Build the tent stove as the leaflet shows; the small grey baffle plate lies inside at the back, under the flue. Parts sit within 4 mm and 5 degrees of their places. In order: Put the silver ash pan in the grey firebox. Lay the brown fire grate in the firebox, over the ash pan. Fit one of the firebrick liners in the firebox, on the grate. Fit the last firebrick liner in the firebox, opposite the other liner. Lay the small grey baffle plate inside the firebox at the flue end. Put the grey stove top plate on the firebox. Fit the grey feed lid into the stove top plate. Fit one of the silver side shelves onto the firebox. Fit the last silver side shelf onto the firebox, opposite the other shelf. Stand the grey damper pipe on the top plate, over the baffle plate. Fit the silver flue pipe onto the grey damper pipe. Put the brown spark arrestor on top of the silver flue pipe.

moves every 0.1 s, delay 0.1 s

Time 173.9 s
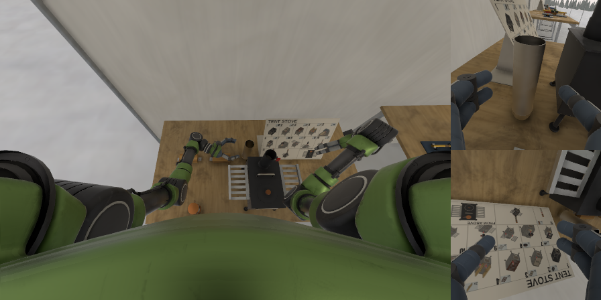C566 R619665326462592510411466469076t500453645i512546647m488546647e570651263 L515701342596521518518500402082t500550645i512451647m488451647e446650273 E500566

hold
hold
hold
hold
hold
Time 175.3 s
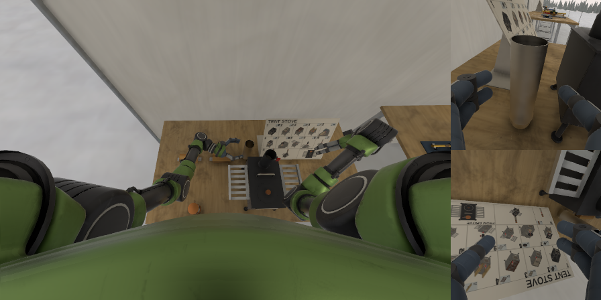C566 R619665326462592510411466469076t500453645i512546647m488546647e570651263 L519703343596521517518500402082t500550645i512451647m488451647e449648277 E500566

L517505502
L525508504t500495500m500505500
R499499499 L527509505t500499500i500501500m500501500
L527509504t500491500i500506500m500506500
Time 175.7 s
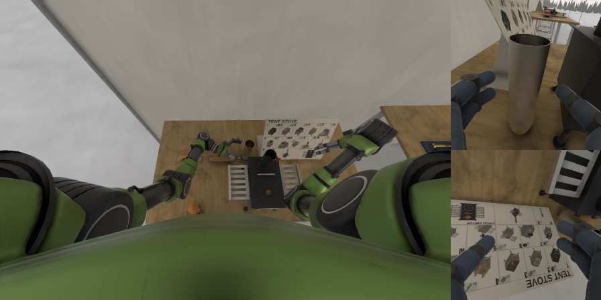C566 R619665326462592510411466469076t500453645i512546647m488546647e570651263 L522704344596520517518500402074t500546645i512455647m488455647e451647280 E500566

L524508504501500501500t500498500i500503500m500503500
L516505502t500492500i500506500m500507500
Lt500502500i500499500m500499500
L502501499i500499500m500499500
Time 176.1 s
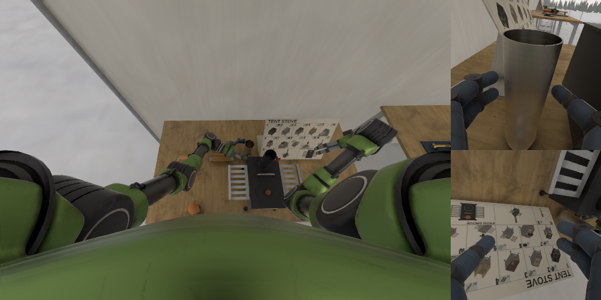C566 R619665325462592510411466469076t500453645i512546647m488546647e570651263 L532707346596521517518500402064t500540646i512459647m488459647e455644287 E500566

hold
hold
hold
Lt500495500i500505500m500505500
hold
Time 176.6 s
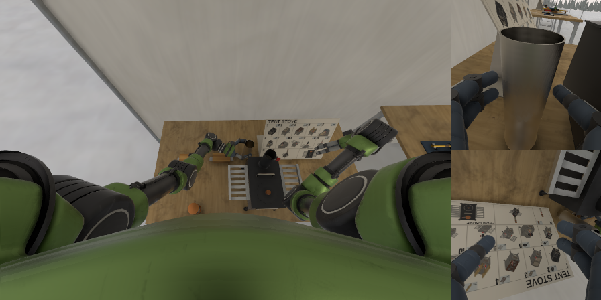C566 R619665325462592510411466469076t500453645i512546647m488546647e570651263 L533708346596521517518501402067t500542646i512459647m488459647e456643288 E500566

Lt500495500i500505500m500505500
Lt500495500i500505500m500505500
Lt500495500i500505500m500505500
Lt500495500i500505500m500505500
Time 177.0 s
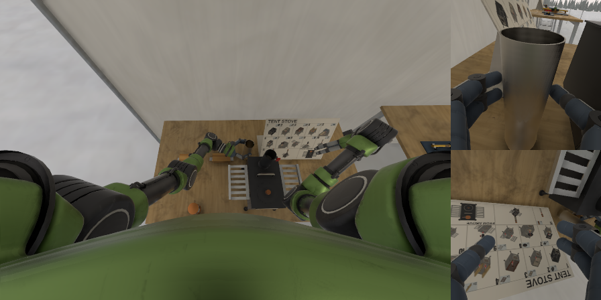C566 R619665325462592510411466469076t500453645i512546647m488546647e570651263 L533708346596521517518501402056t500537646i512464647m488464647e456643288 E500566

Lt500500499i500505500m500505500
Lt500495499i500504499m500504499
Lt500482495i500513497m500513497
Lt500469490i500521494m500522494
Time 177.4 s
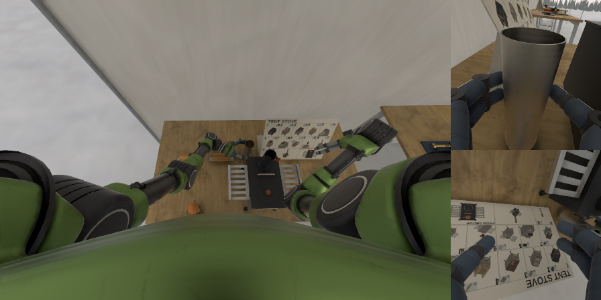C566 R619665325462592510411466469076t500453645i512546647m488546647e570651263 L533708346596521517518501402051t500535645i512468647m488467647e455643288 E500566

L499495499t500467488i500524493m500525493
L499488499i500525492m500526492
L499480500i500526492
L499473499
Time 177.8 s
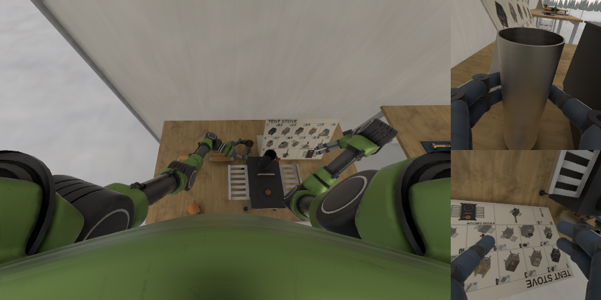C566 R619665325462592510411466469076t500453645i512546647m488546647e570651263 L533707346596521517518500402047t500532644i512468646m488468646e455644286 E500566

L499474499
hold
hold
L499497499
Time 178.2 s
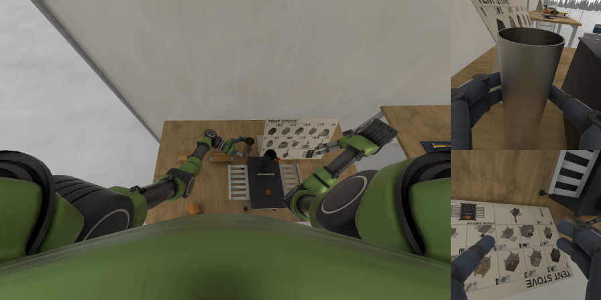C566 R619665325462592510411466469076t500453645i512546647m488546647e570651263 L533699346596522517518501402047t500532644i512468646m488468646e453647280 E500566

hold
hold
L496486502
L495472505500501500500
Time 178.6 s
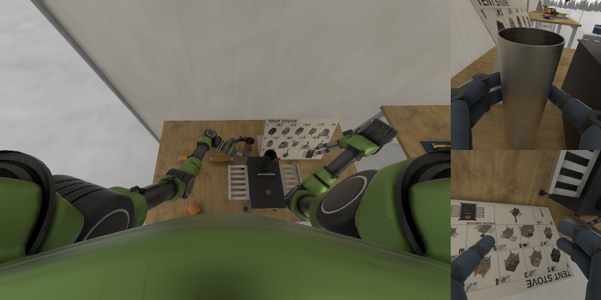C566 R619665325462592510411466469076t500453645i512546647m488546647e570651263 L533699346596521517518500402047t500532644i512468646m488468646e453647280 E500566

L494450505
L496434502
L500423496500500500500
L504417491500499500500
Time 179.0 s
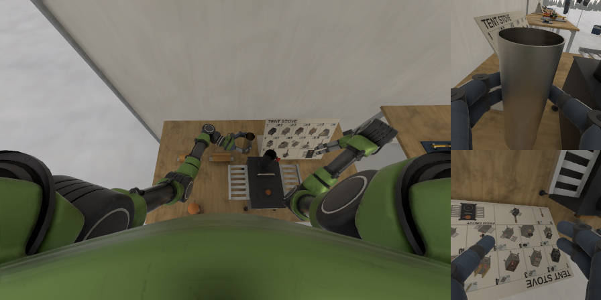C566 R619665325462592510411466469076t500453645i512546647m488546647e570651262 L531686347596522517517500401047t500532644i512468646m488468646e451649276 E500566

L507416486500498500500
L508416483500496499500
L509417480500495499500
L510417478500494498500
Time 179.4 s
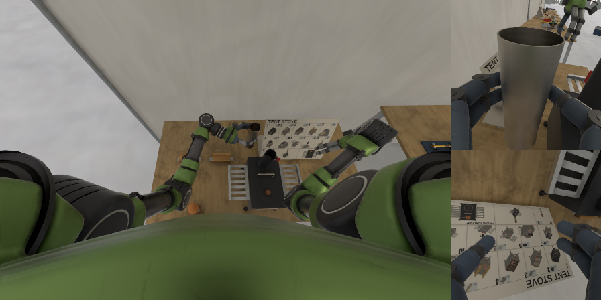C566 R619665325462592510411466469076t500453645i512546647m488546647e570651263 L533659344595523519519500402047t500532644i512468646m488468646e450651269 E500566

L510418475501493499500
L512419472501493499500
L514422468501493499500
L518427462500493499500
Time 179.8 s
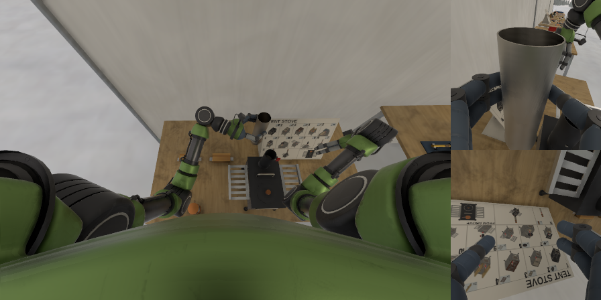C566 R619665325462592510411466469076t500453645i512546647m488546647e570651263 L537632337594523526527501404047t500532644i512468646m488468646e450652265 E500566

L523437453500494498500
L527451447500495498500
L524484453
L517515466
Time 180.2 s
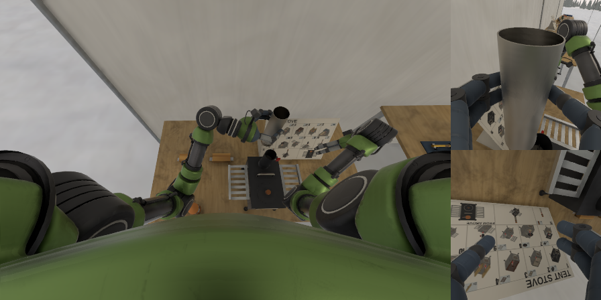C566 R619665325462592510411466469076t500453645i512546647m488546647e570651263 L543612325592523533534500406047t500532644i512468646m488468646e453652263 E500566

L508533481
L502533492
L499521498
L499510499
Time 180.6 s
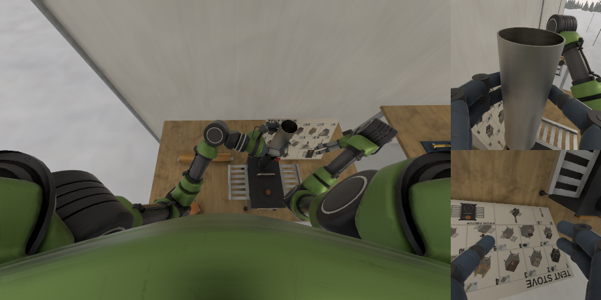C566 R619665326462592510411466469076t500453645i512546647m488546647e570651263 L549617315591522535535500406047t500532644i512468646m488468646e449653255 E500566

hold
hold
hold
hold
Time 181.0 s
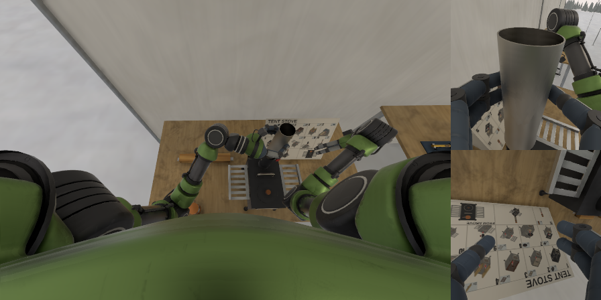C566 R619665326462592510411466469076t500453645i512546647m488546647e570651263 L549620315591522534535500406047t500532644i512468646m488468646e448653254 E500566

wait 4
L499500498501499501500
L499502498t500470490m500527492
L499504497
L499505497
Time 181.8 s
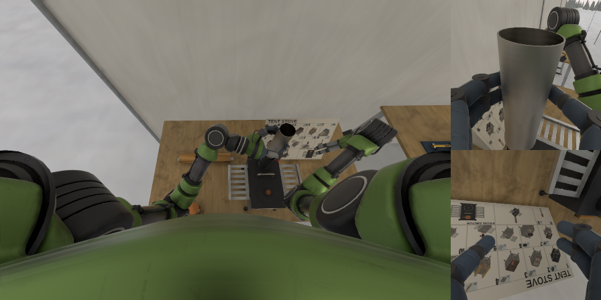C566 R619665326462592510411466469076t500453645i512546647m488546647e570651263 L549620315591522535536501407047t500532644i512468646m488468646e448653253 E500566

L499506498
L499506498
L499507499
L499507499
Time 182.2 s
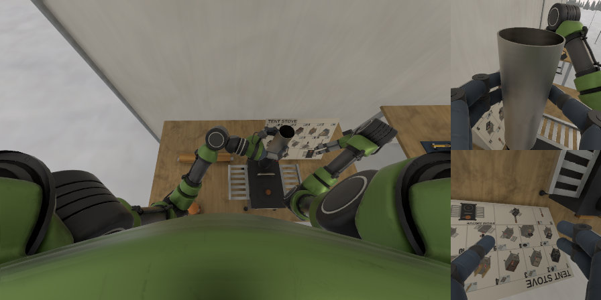C566 R619665326462592510411466469076t500453645i512546647m488546647e570651263 L549622314591522535536501407047t500532644i512468646m488468646e447653252 E500566

L499506499
L499506499
L499506499
L499506498
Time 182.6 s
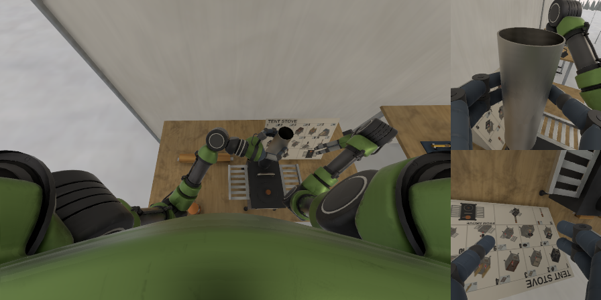C566 R619665326462592510411466469076t500453645i512546647m488546647e570651263 L549625314591522535536501407047t500532644i512468646m488468646e446653251 E500566

L499506498
L498506498
L498507499
L498506499
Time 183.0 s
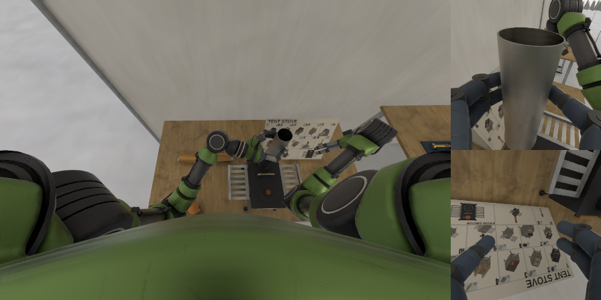C566 R619665326462592510411466469076t500453645i512546647m488546647e570651263 L549627314591522535536501407047t500532644i512468646m488468646e445653250 E500566

L499506499
L499504499
hold
hold
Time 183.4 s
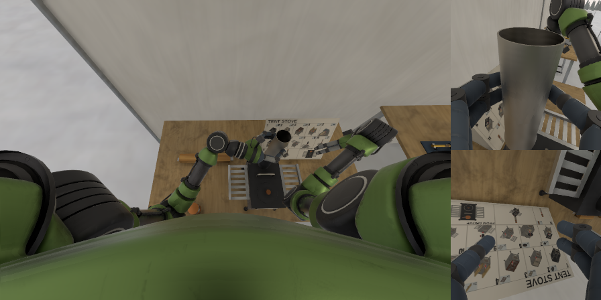C566 R619665326462592510411466469076t500453645i512546647m488546647e570651263 L549629314591522535536501407047t500532644i512468646m488468646e444654249 E500566

L499498499500500501500t500474492i500523493m500523493
Lt500489498i500510498m500510498
L499497499t500501500i500499500m500499500
L498496498t500502500i500498500m500498500
L491494496t500502500i500497500m500497500
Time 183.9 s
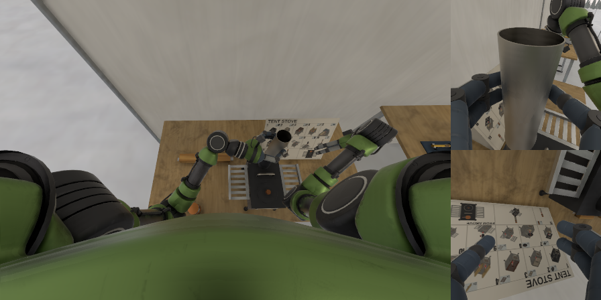C566 R619665326462592510411466469076t500453645i512546647m488546647e570651263 L549629314591523535536501407049t500533644i512467646m488467647e445653250 E500566

L483491493t500503500i500496500m500497500
L472487489t500511500i500489500m500490500
L465484486t500513501i500489500m500489500
L466485486t500509501i500492500m500492500
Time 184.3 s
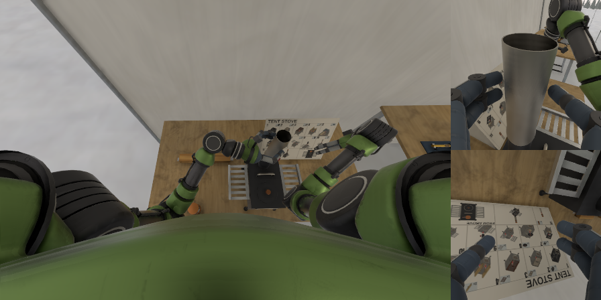C566 R619665326462592510411466469076t500453645i512546647m488546647e570651263 L545627313591523535536501407059t500538644i512462647m488462647e443654248 E500566

L473488489m500496500
L484493493
hold
hold
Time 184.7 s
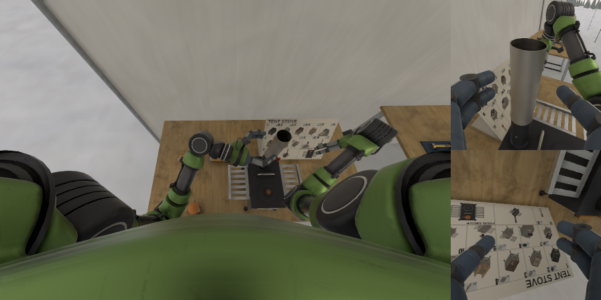C566 R619665326462592510411466469076t500453645i512546647m488546647e570651263 L536623309591523535536501407075t500547645i512455647m488454647e440653243 E500566

L499499499
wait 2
B498501500
B490505500
B480510499
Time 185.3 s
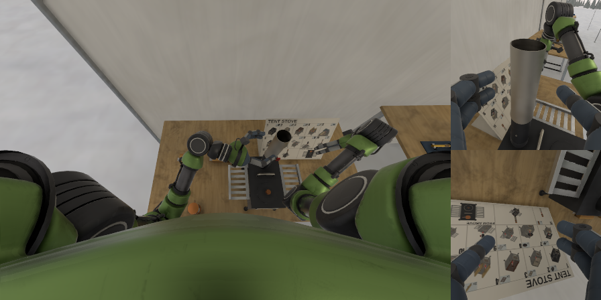C566 R619665326462592510411466469076t500453645i512546647m488546647e570651263 L535622309591523535536501407076t500547645i512455647m488454647e440653242 E500566

B468515499
B459519499
B450524499
B444527499
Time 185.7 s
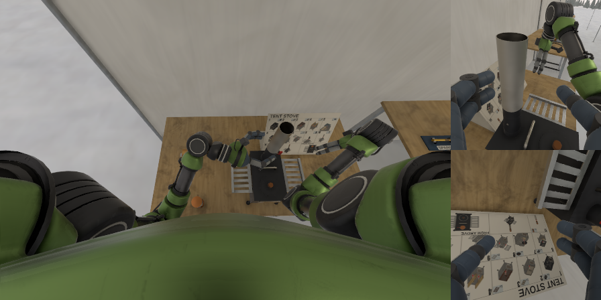C566 R618666324462592509411466469076t500453645i512546647m488546647e568651258 L535623308591523535536501407076t500547645i512454647m488454647e438653237 E500566

B440529499
B438529499
B438530498
B439529498
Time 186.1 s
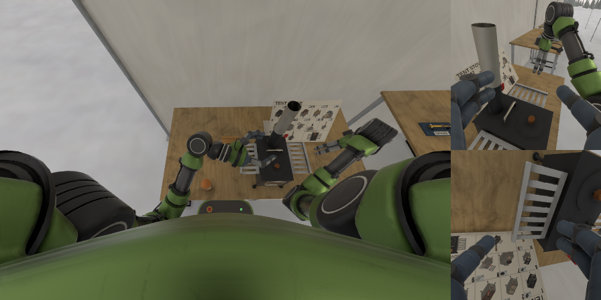C566 R619665326462592510411466469076t500453645i512546647m488546647e570651263 L535622309591523535536501407076t500547645i512454647m488454647e440653242 E500566

B443527498
B448524499
B456521499
B465517499
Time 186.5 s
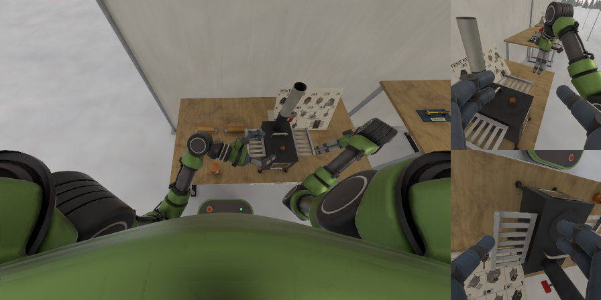C566 R619665326462592510411466469076t500453645i512546647m488546647e569651261 L536622309591523535536502407076t500547645i512454647m488454647e439653241 E500566

B476512499
B487506500
hold
hold
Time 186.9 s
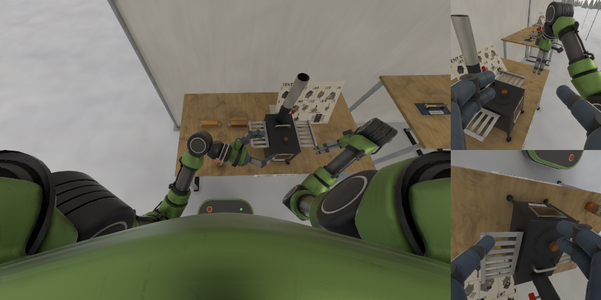C566 R619665326462592510411467469076t500453645i512546647m488546647e571651265 L536622310591523535536502407076t500547645i512454647m488454647e441653244 E500566

hold
hold
hold
hold
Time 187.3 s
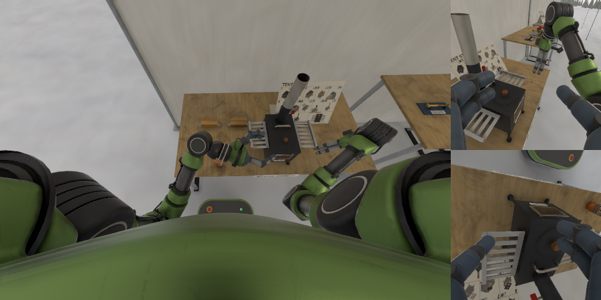C566 R619666325462592509411466469076t500453645i512546647m488546647e570651262 L535623309591523535536501407076t500547645i512454647m488454647e440653242 E500566

L492511500501500501500t500503500i500497500m500497500
L484525503502500503500
L471546505503499506500i500497500
L461561506504498508500
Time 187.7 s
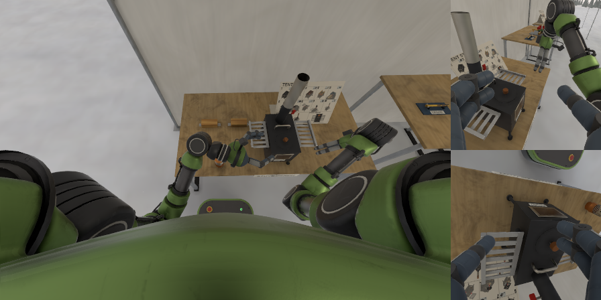C566 R619665326462592510411466469076t500453645i512546647m488546647e570651263 L534625310591524535536503407079t500549645i512453647m488452647e439653241 E500566

L453573505504498509500
L449579505503498508500
L446581505502498507500
L446581505502498506500
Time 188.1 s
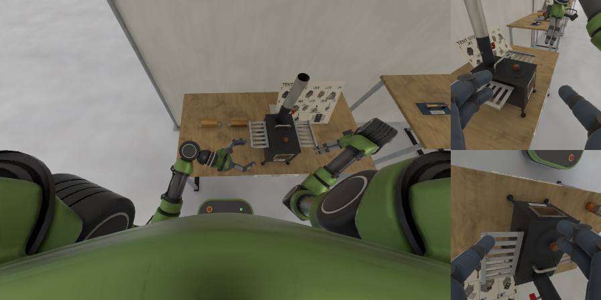C566 R619665326462592510411466469076t500453645i512546647m488546647e570651263 L520648312587530538537510408081t500550645i512451647m488452647e436651228 E500566

L445581504
L444580503501498501500
L442580501500496498500
L442577498500493495500
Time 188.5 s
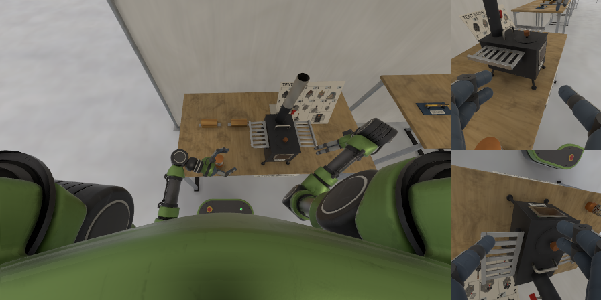C566 R619665326462592510411466469076t500453645i512546647m488546647e570651263 L501675314586533540538513408081t500550645i512451647m488452647e442650222 E500566

L443572493498487492500
L447564489497480489500
L457556489497472489500
L469547493497467491500
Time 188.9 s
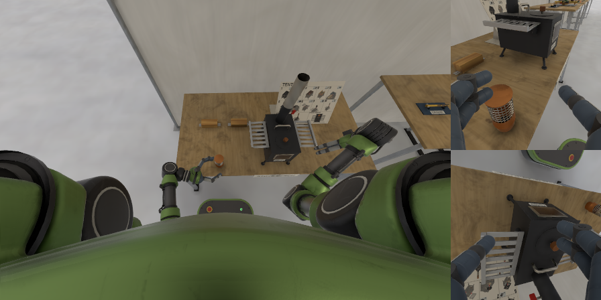C566 R619665326462592510411466469076t500453645i512546647m488546647e570651263 L482699313583525550550508414081t500550645i512451647m488452647e450650224 E500566

L486537504498471494500
L501528514498479498500
L511519520499489500500
L514512520
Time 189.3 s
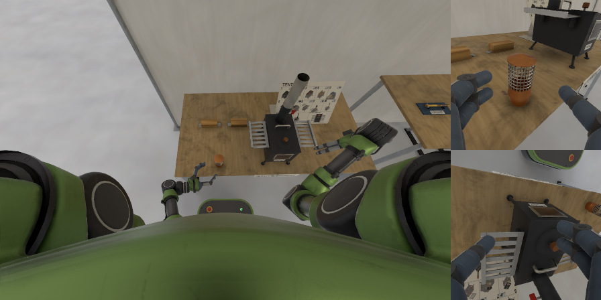C566 R619665326462592510411466469076t500453645i512546647m488546647e570651263 L475713314564520574575500434081t500550645i512451647m488452647e455649223 E500566

L511506514
L506502507500500500500
hold
hold
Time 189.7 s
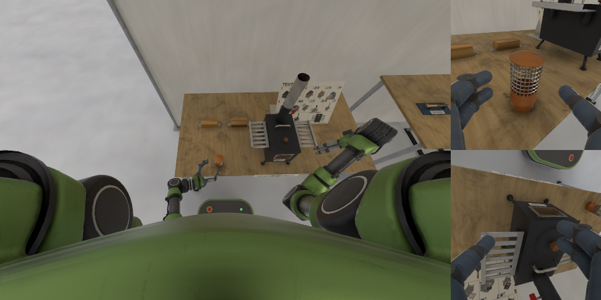C566 R619665326462592510411466469076t500453645i512546647m488546647e570651263 L479716319561521576578500437081t500550645i512451647m488452647e451650224 E500566

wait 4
L500500500
hold
hold
hold
L504502505t500496500i500504500m500504500
L508504510t500495500i500505500m500505500
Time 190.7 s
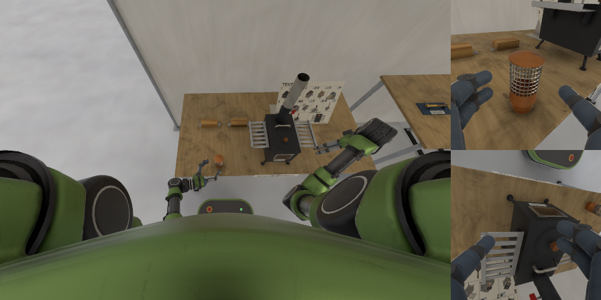C566 R619665326462592510411466469076t500453645i512546647m488546647e570651263 L479717319561521576578500437081t500550645i512451647m488452647e450650224 E500566

L512506515t500495500i500505500
L513507517t500496500
L514507518t500487499i500510500m500509500
L514507518t500496500i500503500m500503500
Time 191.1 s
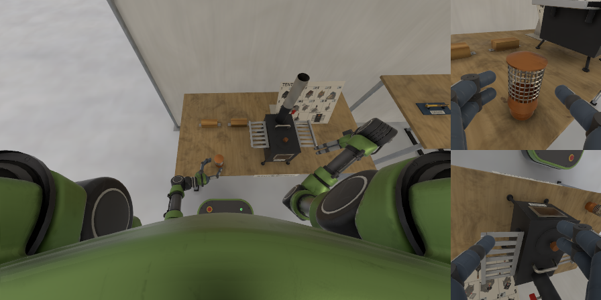C566 R619665326462592510411466469076t500453645i512546647m488546647e570651263 L483718324561521576578500437072t500545645i512456647m488456647e447651227 E500566

L514507516t500502500i500499500m500500499
L512506515i500497500m500497500
L508504510
Li500499500
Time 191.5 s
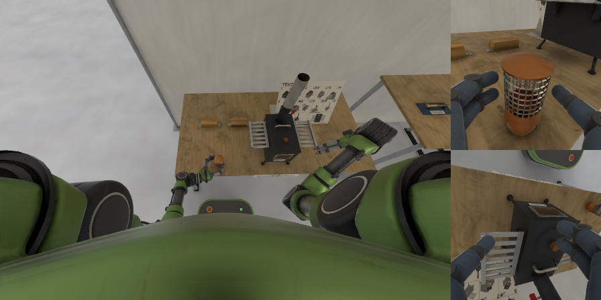C566 R619665326462592510411466469076t500453645i512546647m488546647e570651263 L488721330561521576578500437067t500542645i512458647m488459646e444652234 E500566

hold
hold
Lt500496500i500504500m500504500
Lt500495500i500505500m500505500
Lt500495500i500505500m500505500
